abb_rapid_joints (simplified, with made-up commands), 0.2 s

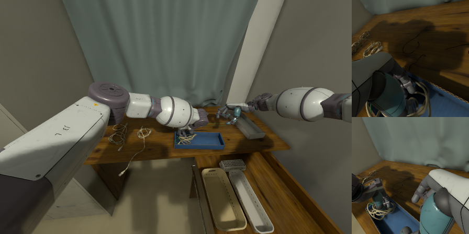R joints 117 51 -127 69 -8 53 143, 785 -305 288, -35 62 -70, 87 49 0, 38, tips 22 18 143, 22 98 145, 9 54 93. L joints 108 6 -117 76 71 -80 135, 780 -81 136, 0 -15 -99, -55 -83 12, 13, tips 21 -43 152, 30 -76 154, 6 -77 154. Torso joints 520. Base. Head 0 36. Camera 174 0 750, 81 0 -58, 0 -100 0
T_ROB_R: MoveAbsJ [116.8,50.6,-127.0,68.7,-8.0,53.0,142.7], v10, fine, tool0;
T_ROB_R: g_MoveTo 37.7;
T_ROB_R: Set_thumb [22.0,18.1,143.5];
T_ROB_R: Set_index [22.4,98.3,144.9];
T_ROB_R: Set_middle [8.9,54.1,92.7];
T_ROB_L: MoveAbsJ [107.5,5.5,-117.0,76.0,70.6,-80.3,135.1], v10, fine, tool0;
T_ROB_L: g_MoveTo 13.3;
T_ROB_L: Set_thumb [21.4,-42.6,151.8];
T_ROB_L: Set_index [29.6,-75.5,153.7];
T_ROB_L: Set_middle [6.0,-77.1,154.3];
Set_torso [520.1];
Set_base [0.0,0.0,0.0];
Set_head [0.0,35.5];

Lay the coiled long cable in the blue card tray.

T_ROB_R: MoveAbsJ [116.8,50.7,-127.0,68.8,-8.0,52.9,142.7], v10, fine, tool0;
T_ROB_R: g_MoveTo 37.6;
T_ROB_R: Set_thumb [21.5,18.1,143.2];
T_ROB_R: Set_index [22.3,98.5,144.7];
T_ROB_R: Set_middle [8.9,54.2,92.3];
T_ROB_L: MoveAbsJ [108.5,6.7,-116.0,77.6,71.0,-80.5,135.2], v80, fine, tool0;
T_ROB_L: g_MoveTo 12.8;
T_ROB_L: Set_thumb [21.6,-43.5,152.7];
T_ROB_L: Set_index [29.6,-75.7,153.6];
T_ROB_L: Set_middle [6.0,-76.4,153.8];
Set_base [-0.1,0.0,0.0];
Set_head [0.0,35.4];
